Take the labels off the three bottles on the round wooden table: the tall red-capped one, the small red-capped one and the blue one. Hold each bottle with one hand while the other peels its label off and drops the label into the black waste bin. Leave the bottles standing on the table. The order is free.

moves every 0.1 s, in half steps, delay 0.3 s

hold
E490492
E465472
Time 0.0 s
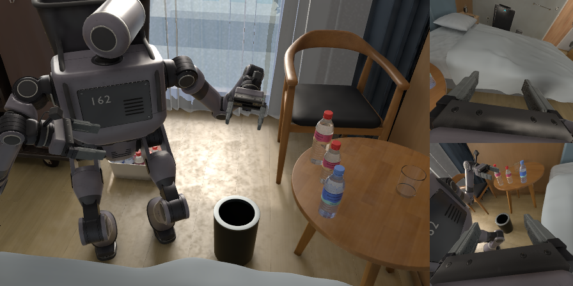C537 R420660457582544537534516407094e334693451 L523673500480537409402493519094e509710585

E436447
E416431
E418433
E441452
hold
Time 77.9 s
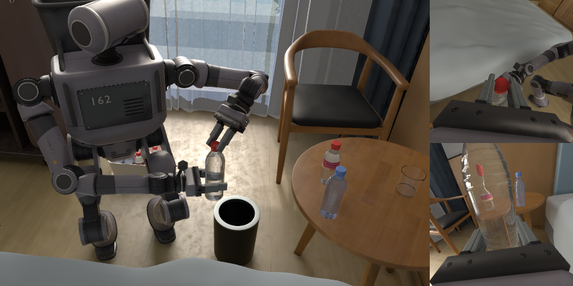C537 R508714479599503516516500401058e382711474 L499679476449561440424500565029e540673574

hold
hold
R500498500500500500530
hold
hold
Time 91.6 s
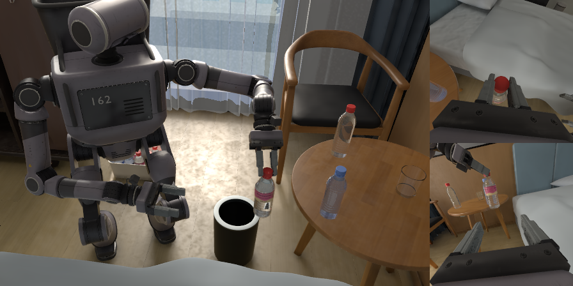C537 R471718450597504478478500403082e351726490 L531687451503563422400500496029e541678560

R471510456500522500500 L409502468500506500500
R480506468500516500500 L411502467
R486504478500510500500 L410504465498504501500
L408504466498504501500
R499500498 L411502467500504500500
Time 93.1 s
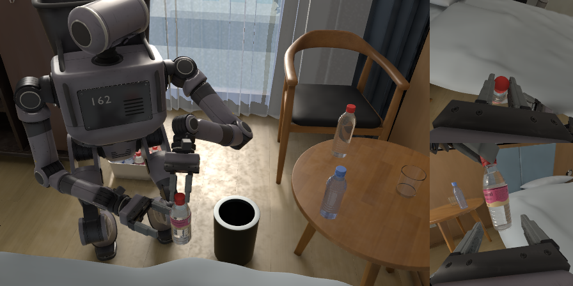C537 R463721437590504457457500410082e353728500 L475690429496562422400500505029e520695515

hold
R509500495
R520500491
R535498485
R547498478
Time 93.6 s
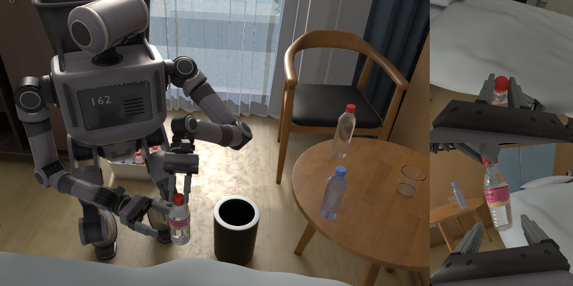C537 R463721436590504457457500410082e354728500 L475690429496562422400500505029e520695515

R551500476
R549498477
R544498480
R538500481
R526500486
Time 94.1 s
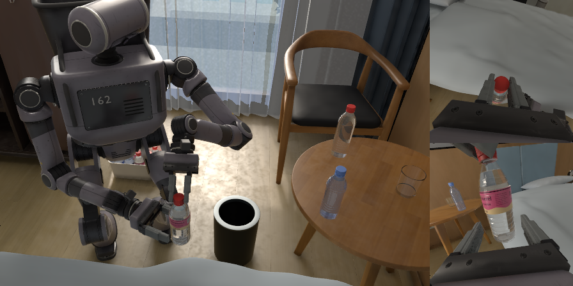C537 R474720432590504457457500410082e365726494 L475690429496562422400500505029e520695515

R518500492
hold
R502500499
hold
R500500500500500500495
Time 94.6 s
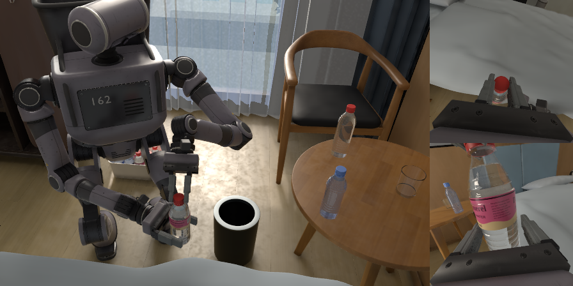C537 R482720428590504457457500410082e371723490 L475690429496562422400499505029e520695515

hold
R500500500500500500495
hold
R500498500500500500495
hold
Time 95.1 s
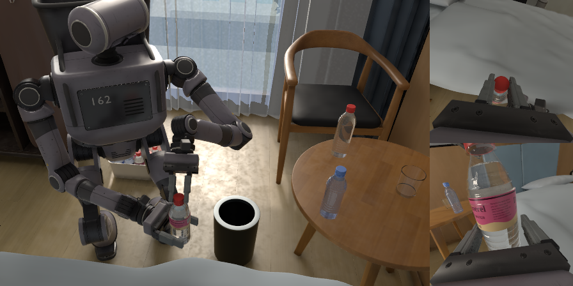C537 R482720428590504457457500410079e371723490 L475690429496562422400499505029e520695515

R500500500500500500495
hold
R500500500500500500495
hold
R500500500500500500495
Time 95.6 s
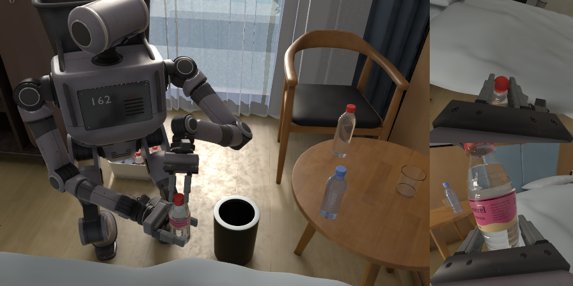C537 R482720427590504457457500410072e371723490 L475690429496562422400499505029e520695515

hold
R501500502500500500495 L500498500499500498500
hold
hold
R498500501500500500495
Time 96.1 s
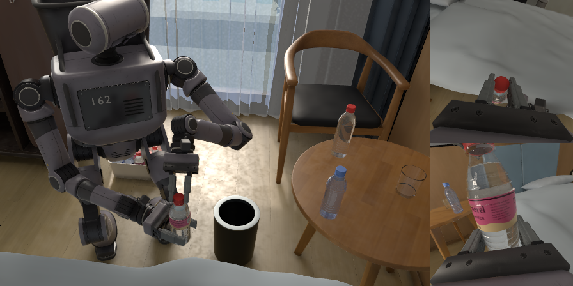C537 R482720427590504457457500410061e371723490 L475690429496563422400500505029e520695515

hold
R500498500500500500495
R500498500500500500504
R500500500499500498490
hold
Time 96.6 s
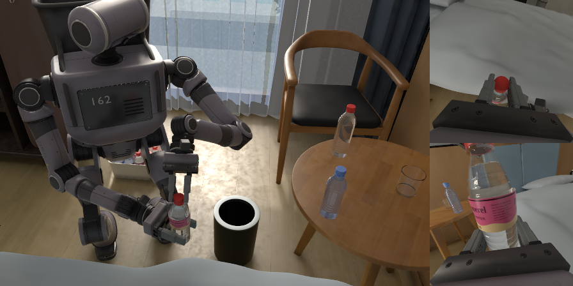C537 R482720428590504457457501410057e371723490 L475690429496563422400500505029e520695515

hold
hold
L500498500500500500520
R498498501500500500504
hold
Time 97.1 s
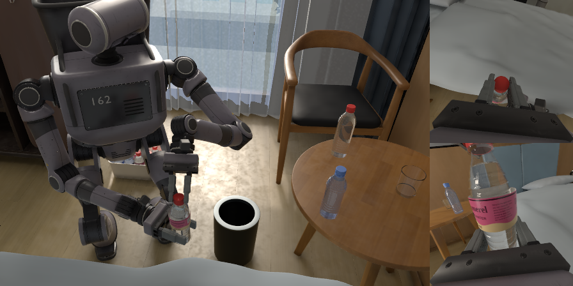C537 R482720428590503457457501410054e371723489 L475690429496562422400500505029e520695515

hold
hold
hold
hold
hold
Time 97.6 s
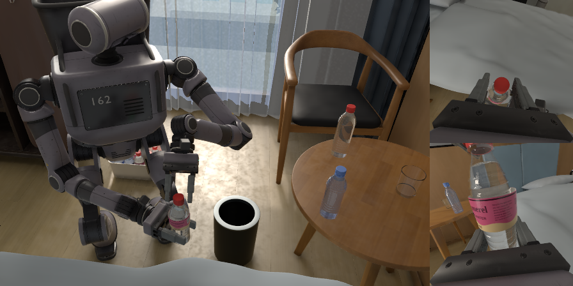C537 R482721428590503457457501410054e371723489 L475690429496562422400500505049e520695515

L500496504
L502490512
L502476524
L501464536
R501498502500498500500 L504460541498504501500
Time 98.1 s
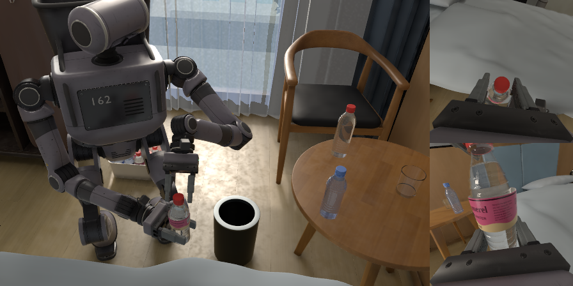C537 R482720428590503457457501410054e371723489 L475689430496563422400500505049e520694515

R501498502500494500500 L508466539494510501500
R502498504498488501500 L512478534488516502500
R503498505500480500500 L517492527482522505500
R503500505500480500500 L519502522481526506500
R498502501500484500500 L520504519480528504500
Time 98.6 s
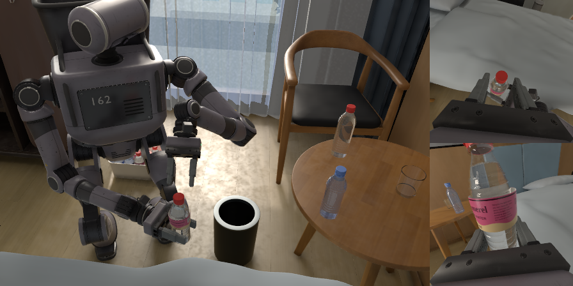C537 R482720428592503462462500408054e368722484 L477680440490558419401500512049e526692521

R498500501500490500500 L520506519478528505484
L520514516479528507500
L521522509480530509500
L519530501479530512500
L520536496479528512500
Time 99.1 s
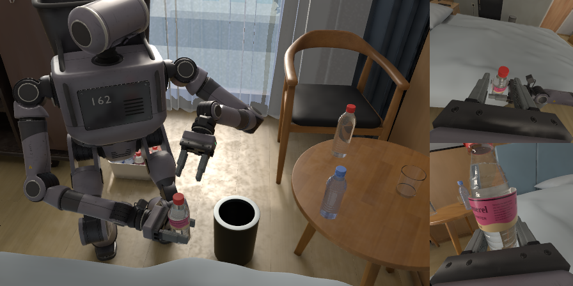C537 R482721429596503473473500404054e361713467 L482682445469543415406499534049e534693546

L524538494481526511500
L522540490481526511500
L517546489480528513500
L512552484481530515500
L507554480483530514500
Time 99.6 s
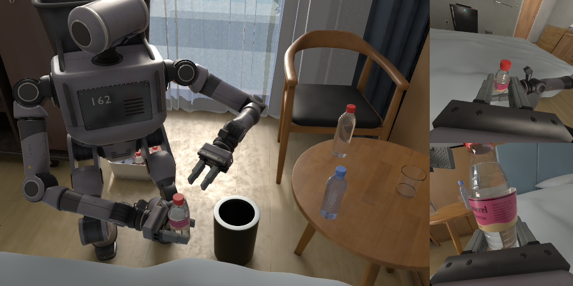C537 R482720429596503473473500404054e361713467 L488691445444524421418499557033e534694557

L502550478484526513500
L496544477485520510500
L493532479490514508500
L490516485496508505500
L492506493
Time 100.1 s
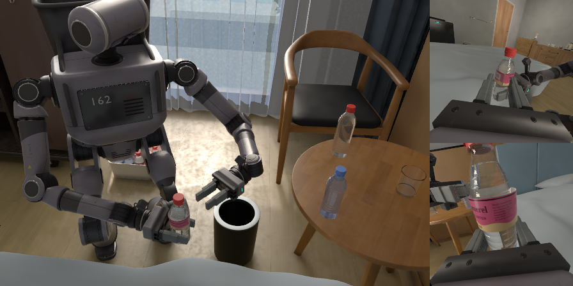C537 R482720429596503473473500404054e361713467 L490706439423502436436500577033e520710545

hold
hold
L502500499
hold
hold
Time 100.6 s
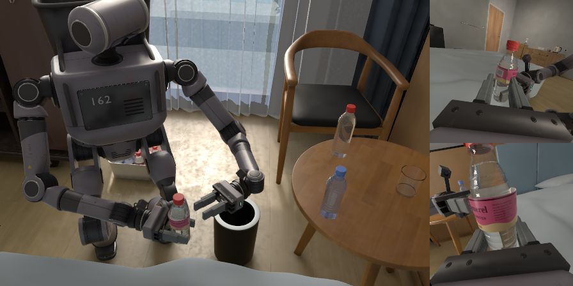C537 R482720429596503473473500404054e361713467 L488708437421499439439500579033e518711541

hold
hold
R500498500
hold
hold
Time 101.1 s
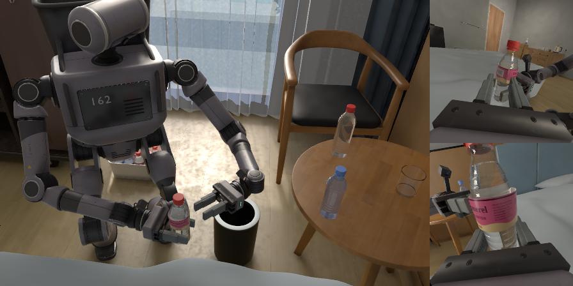C537 R482720429596503473473500404054e361713467 L489708437421499439439500579033e518711541

R500498500 L497500499
L495500498
L491498496
L493498495
L493498495
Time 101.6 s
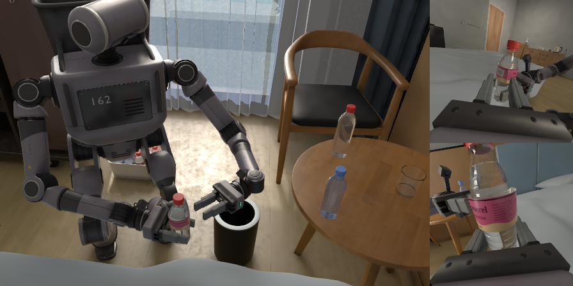C537 R482720429596503473473500404054e361713467 L488708437421500439439500579033e517711541

L491498496
L491496496
L491498496
L491498496
L490498494
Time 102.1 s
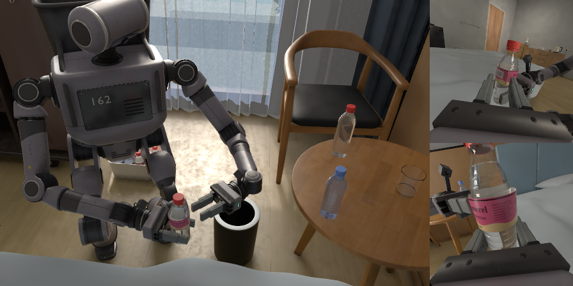C537 R482720429596503473473500404054e361713467 L486708435421500439439500579033e517711540

L493498495
L495500496
L496500497
L495500496
L494500497
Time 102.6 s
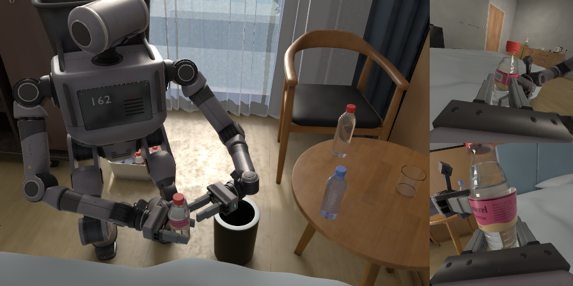C537 R482720429596503473473500404054e361713467 L484707434421499439439500579033e516711539

L495500496
L496500497
L496498497
L494498497
L494500497
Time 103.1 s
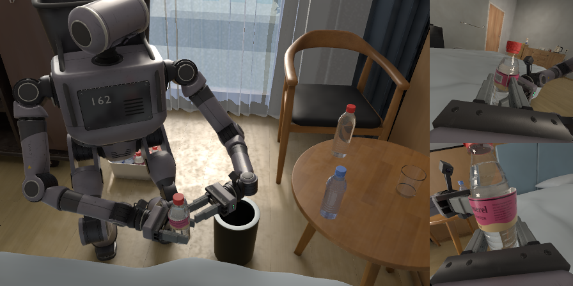C537 R482720429596503473473500404054e361713467 L483707433421500439439500579033e516711538

L494500497
L494500497
R500500500500500500500 L500500500
hold
L503500501
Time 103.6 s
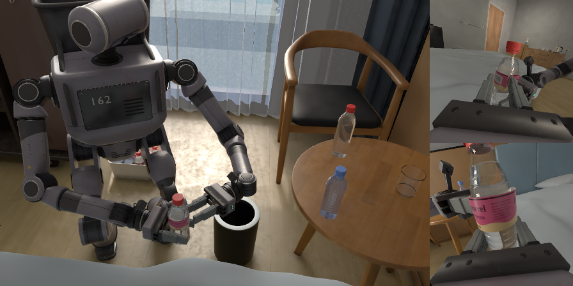C537 R482720429596503473473501404054e361713466 L482707432421500439439500579033e515712537

hold
hold
hold
hold
L500500500500500500466
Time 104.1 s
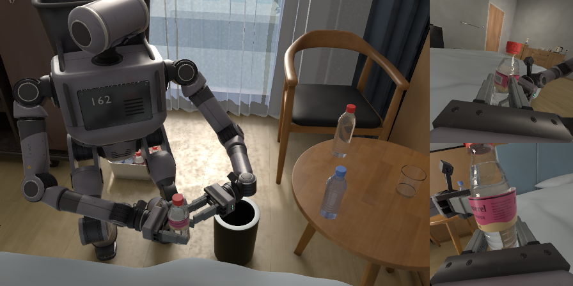C537 R482720429596503473473501404054e361713466 L482707433421499439439500579033e515712538

hold
hold
hold
hold
L503498505
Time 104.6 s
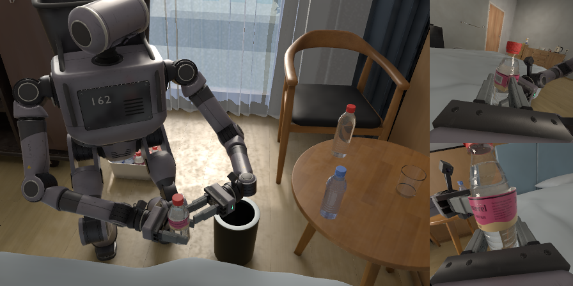C537 R482720428596503473473501404054e361713466 L482707433421500439439500579004e515712538

L506496511
L504496511
L502496512
L504496511
L505494513
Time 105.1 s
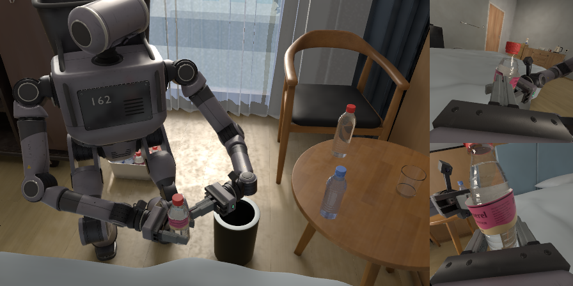C537 R482720429596503473473501404054e361713466 L483707434421499439439500579001e516711539

L505494513
L505496513
L503498510500502500500
hold
hold
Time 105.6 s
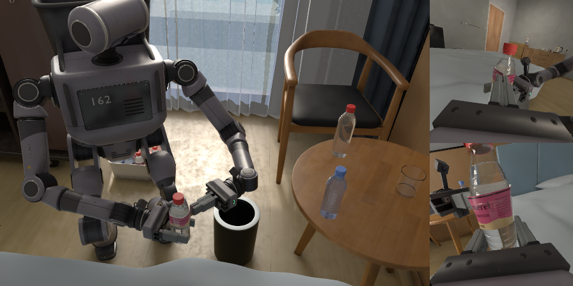C537 R482720429596503473473500404054e361713466 L484706437421500439439500579001e517711542

hold
L503490501
L505478504
L509460509
L516448512
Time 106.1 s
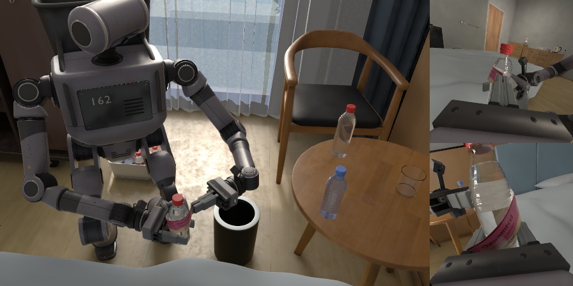C537 R482720429596503473473501404054e361713466 L484706438420500439439500580001e518711543

L523446517
R500498500 L529452523
L537466530
L545480537500500500500
L547496547502496499500
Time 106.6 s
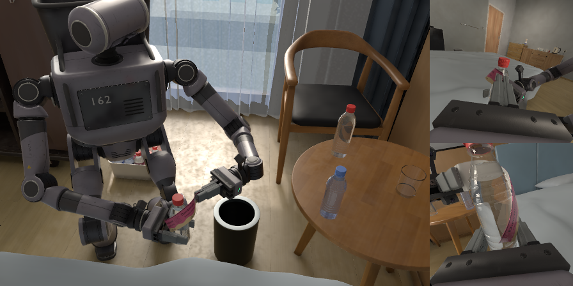C537 R482720429596503473473501404054e361713466 L488694441421500439439500579001e524706546

L544512556505492497500
L538534566511488494500
L531550572514484492500
L526560580515480494500
L524564581517480493500
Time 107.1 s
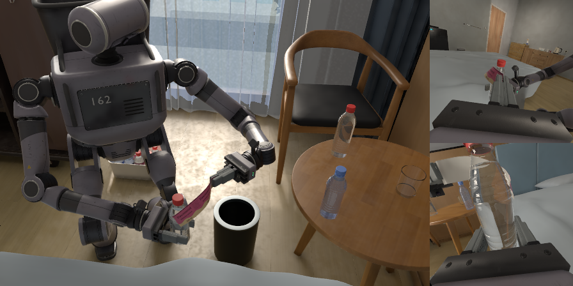C537 R482720429596503473473501404054e361713466 L500692453423503436436499577001e528702561

L523566583518480490500
L525566582518478490500
L525566582516478491500
L525566582517478493500
L526568584518478492500
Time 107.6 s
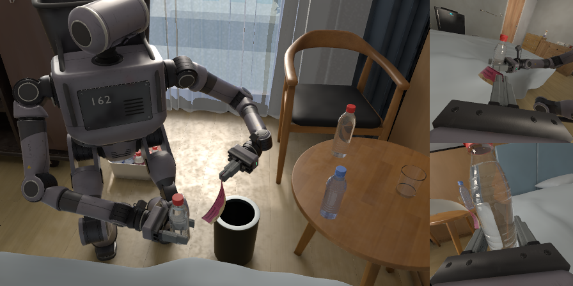C537 R482720429596503473473501404054e361713466 L507709475437519425422494563001e523694589

L526568584518478490500
L527568586518478490500
L527566586518478490500e427498549
L528566585518478492500e411518538
L528566585517478493500e400530525
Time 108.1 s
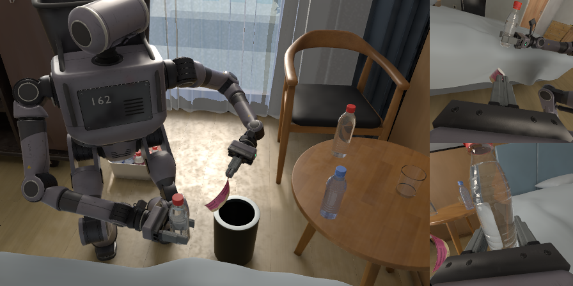C537 R482720429596503473473501404054e361713466 L514726498456536418411492545001e508690609

L527566586518478490500e400532514
L526566584518478490500e402536501
L526566584518478490500e417526498
L527566586518478490500e433518494
L527562581517480493500e443516492
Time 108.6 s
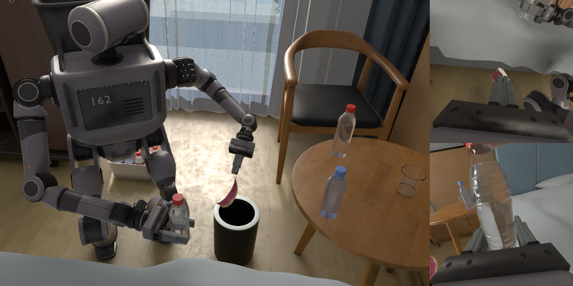C537 R482720429596503473473501404054e361713466 L522746524479554418403495522001e482697615

L523554574515482494500e459510493
L517542557512486493500e477500499
L511528537509490495500
L505514518
hold
